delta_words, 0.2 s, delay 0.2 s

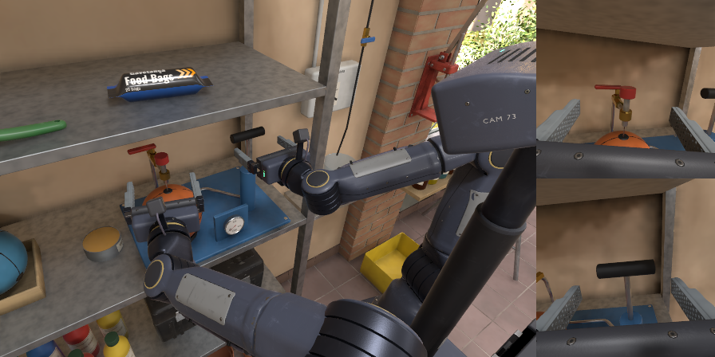R -3 417 673, -54 9 84, 84 0 54, 110. L -197 417 522, -30 -9 95, 95 0 31, 110. Camera 1650, 2 60 80, 100 -4 0

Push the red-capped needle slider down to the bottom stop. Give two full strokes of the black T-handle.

R left 4 up 1 away 9 L left 1 up 1 away 9 close 40
